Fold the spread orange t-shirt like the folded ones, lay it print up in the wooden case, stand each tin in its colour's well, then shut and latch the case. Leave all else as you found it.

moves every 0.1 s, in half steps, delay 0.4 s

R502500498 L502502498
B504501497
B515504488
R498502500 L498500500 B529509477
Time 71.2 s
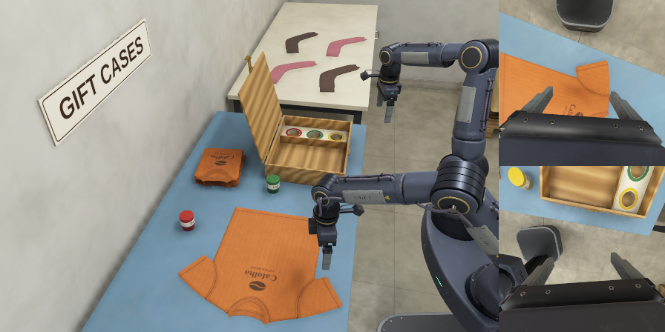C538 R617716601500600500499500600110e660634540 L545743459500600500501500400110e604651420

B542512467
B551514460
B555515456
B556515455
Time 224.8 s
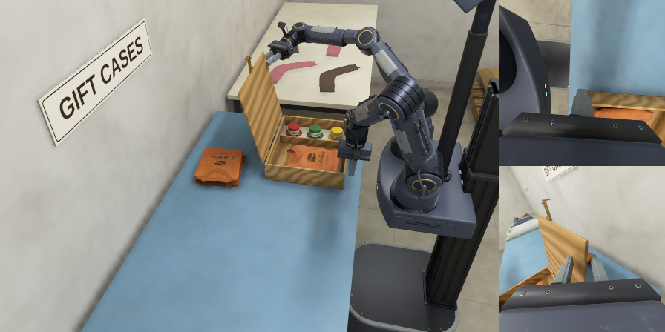C538 R508696680431529434434512575034e615676677 L583749555500600501403500524000e593640495

R508500496498498504500
R514498494498496506500
R522494492500494508500
R528494490500492508495
R532492489500488510500
R534494489502486512500
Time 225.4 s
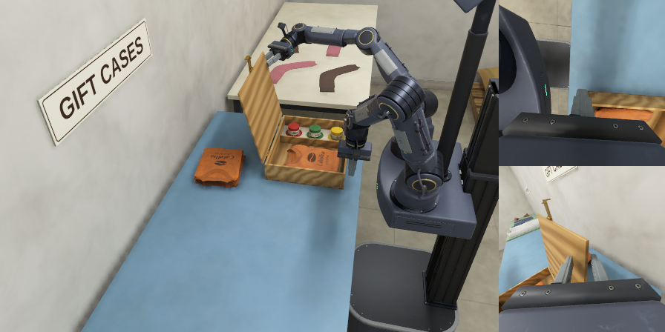C538 R508696680431528434434512574034e615676678 L583749555500600501403500524000e593640495

R534494489502484512500
R534496491502484512497
R532498491502484512500
R534498493502484512500
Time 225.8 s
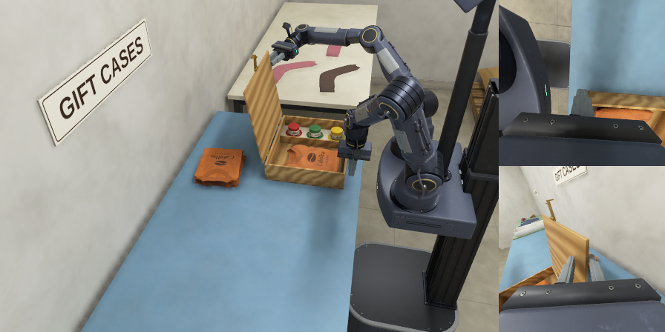C538 R513695678433524430429508570026e619675679 L583749555500600501403500524000e593640495

R532498493502484510500
R532498491502486510500
R532500491502486512500
R534500493502486512497
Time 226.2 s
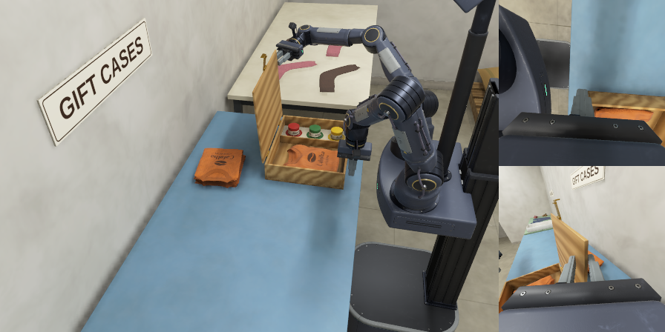C538 R521694676441518421420499560023e622676681 L583749555500600501403500524000e593640495

R532502493504486512500
R532502493504486512500
R530504492504488510500
R528504492502490510500
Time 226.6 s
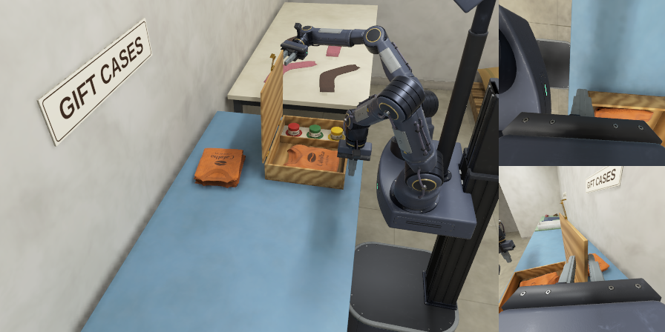C538 R527694675447515416415492552023e624677682 L583749555500600501403499524000e593640495

R524502492502490508500
R518502494502492506500
R514504496502494506500
R510502496502496504500
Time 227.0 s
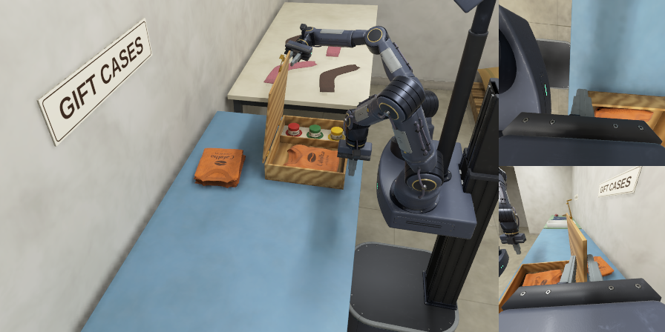C538 R534694673455513412411483542020e626677684 L583749555500600501403500524000e593640495

R506502498
R502500498
hold
hold
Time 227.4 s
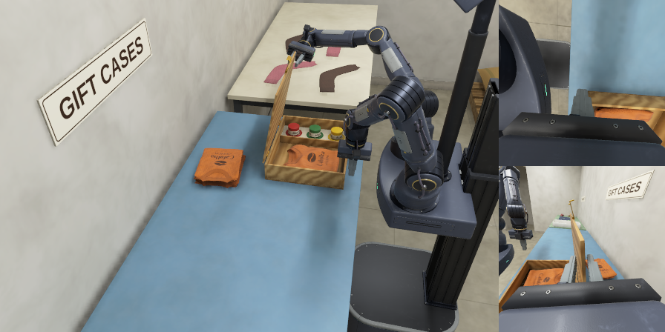C538 R538695673459512409410478537020e627678684 L583749555500600501403499524000e593640495

R508500496500498502500
R514502496502496506500
R522504494504492508500
R526506492504490510500
R532508491504488512500
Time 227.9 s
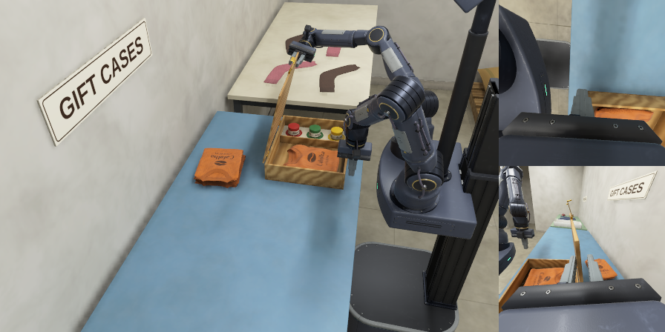C538 R539695672460512409410477536020e627677684 L583749555500600501403500524000e593640495

R534510489506486514500
R536512489508486514500
R534514491506488512500
R536516491506488512500
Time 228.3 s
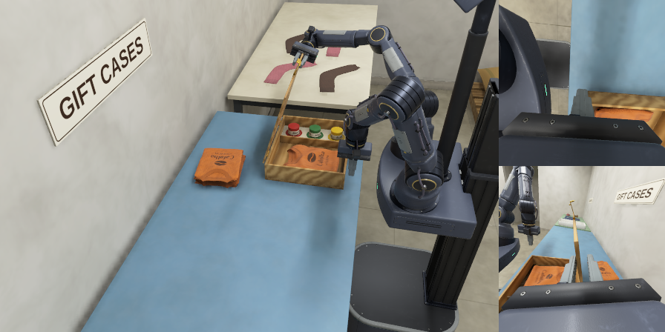C538 R544696671466511407410469529020e629677685 L583749555500600501403500524000e593640495

R536516489508486514500
R536516489508486514500
R534518489508488514500
R534520491510488514500
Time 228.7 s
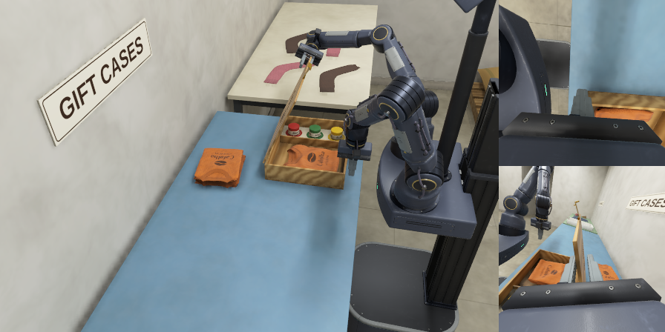C538 R550698669473513405410460520020e632677685 L583749555500600501403499524000e593640495

R534520491510488512500
R534522491510488512500
R534522491510488514500
R532524491510488514500
